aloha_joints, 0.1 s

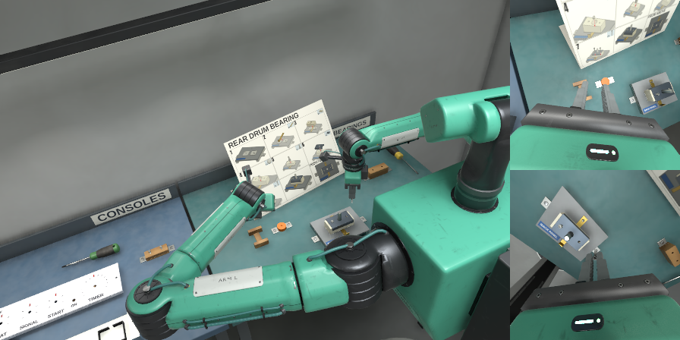R joints 77 22 -85 111 -101 95 32, 474 -13 127, 0 -1 -100, 84 -55 1, 8. L joints 78 76 -87 130 -116 53 34, 529 287 164, 51 -29 -81, -46 -89 2, 27. Torso joints 681. Base. Camera -304 523 1074, 73 -21 -66, -37 -92 -12
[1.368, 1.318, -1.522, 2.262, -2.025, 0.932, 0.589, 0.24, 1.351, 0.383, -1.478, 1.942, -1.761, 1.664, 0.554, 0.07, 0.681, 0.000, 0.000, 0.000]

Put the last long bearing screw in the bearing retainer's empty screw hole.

[1.368, 1.316, -1.521, 2.262, -2.026, 0.933, 0.591, 0.24, 1.338, 0.320, -1.497, 1.942, -1.778, 1.654, 0.540, 0.00, 0.681, 0.000, 0.000, 0.001]
